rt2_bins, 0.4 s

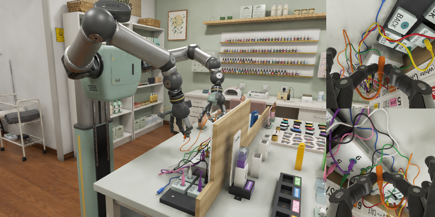R 520 -61 1006, 16 23 -96, -86 51 -2, 5, tips 0 -14 145, 23 78 145, 0 9 146, -23 78 145. L 560 206 1005, 16 -43 -89, 93 37 -1, 5, tips 0 13 144, 23 -78 145, 0 -10 146, -23 -77 145. Base. Camera 915 -890 1323, -51 83 -23, 85 53 1

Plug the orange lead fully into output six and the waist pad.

0 158 164 144 172 111 132 255 128 128 128 128 128 128 128 128 128 128 128 128 157 116 98 104 119 123 255 128 128 128 128 128 128 128 128 128 128 128 128 128 128 128
